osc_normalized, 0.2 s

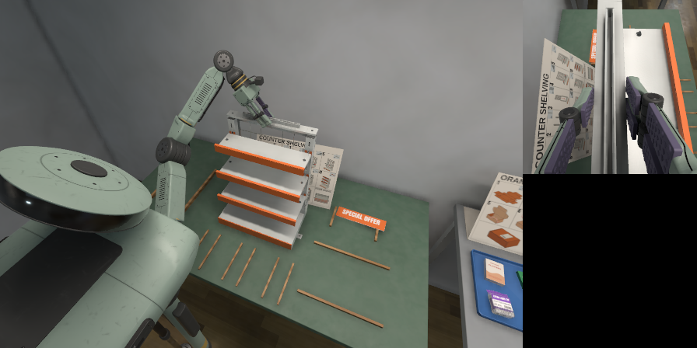R 763 -91 1244, 1 -65 -76, -100 -2 0, 36. Base. Camera -10 -444 1796, 64 32 -70, 42 -91 -2

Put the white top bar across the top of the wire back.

[0.001, 0.000, -0.046, 0.004, -0.005, -0.002, 0.62, 0.000, 0.000, 0.000]
